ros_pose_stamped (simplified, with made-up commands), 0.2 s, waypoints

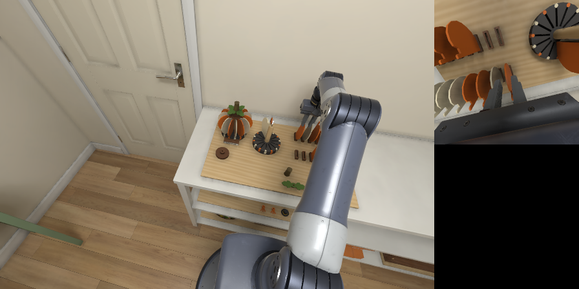R 699 -104 969, 1 0 -100, 0 100 0, 20. Base. Camera 15 170 1589, 60 14 -79, 22 -97 0
pose: {position: {x: 0.6987, y: -0.1040, z: 0.9693}, orientation: {x: 0.000, y: 1.000, z: 0.001, w: 0.005}}
gripper: {position: 0.0204}
base: {forward: 0.0000, left: 0.0000, turn_left: 0.000}

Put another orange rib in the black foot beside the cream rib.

pose: {position: {x: 0.7014, y: -0.1024, z: 0.9494}, orientation: {x: 0.000, y: 1.000, z: 0.001, w: 0.004}}
base: {forward: 0.0000, left: 0.0000, turn_left: 0.001}
